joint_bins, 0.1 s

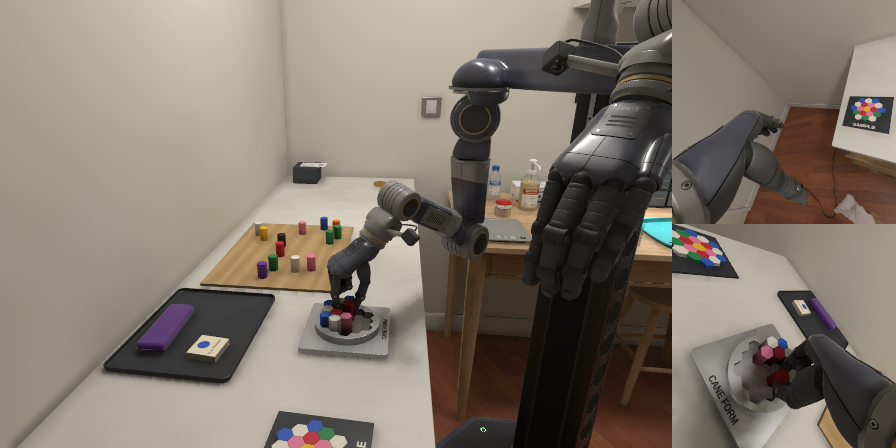R joints 57 2 -60 116 -11 -82 19, 440 -222 49, 1 0 -100, 95 -30 1, 8, tips 15 31 124, 15 63 125, 7 45 63, -10 43 56, -22 42 51. L joints 44 88 -52 89 62 -98 33, 559 240 353, 0 0 -100, -100 0 0, 96, tips 15 12 123, 21 -106 124, 4 -106 125, -13 -107 122, -28 -104 102. Torso joints 601. Base. Camera 957 401 522, -58 -74 -34, -79 62 -1

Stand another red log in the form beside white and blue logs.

128 127 128 128 128 129 127 0 128 128 128 128 128 128 128 128 128 128 128 128 128 128 128 128 128 128 128 128 128 128 255 128 128 128 128 128 128 128 128 128 128 128 128 128 128 128 128 128 128 128
